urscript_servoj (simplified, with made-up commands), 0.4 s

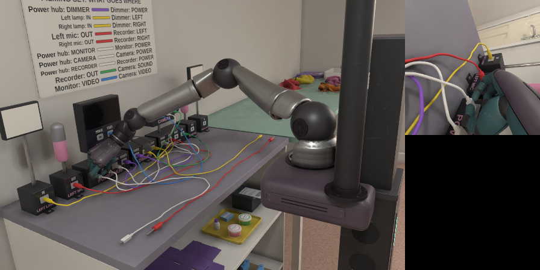R joints 20 72 53 65 -13 30 -104, 735 178 41, 53 4 -85, -7 100 0, 2, tips 21 35 106, 18 58 108, 6 45 63, -10 43 56, -22 41 51. Torso joints 622. Base. Camera -187 905 519, 53 -80 -30, -84 -54 -5
servoj([0.3476, 1.2653, 0.9243, 1.1353, -0.2288, 0.5192, -1.8122])
rq_move(251)
set_thumb([0.021, 0.035, 0.106])
set_index([0.018, 0.058, 0.108])
set_middle([0.006, 0.045, 0.063])
set_ring([-0.010, 0.043, 0.056])
set_little([-0.022, 0.041, 0.051])
set_torso([0.622])
set_base([0.000, 0.000, 0.0000])

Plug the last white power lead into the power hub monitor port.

servoj([0.2873, 1.2378, 0.8568, 1.0876, -0.2543, 0.5384, -1.7637])
rq_move(255)
set_thumb([0.021, 0.060, 0.089])
set_index([0.024, 0.034, 0.090])
set_middle([0.006, 0.044, 0.063])
set_little([-0.021, 0.041, 0.052])
set_base([0.000, 0.000, -0.0002])
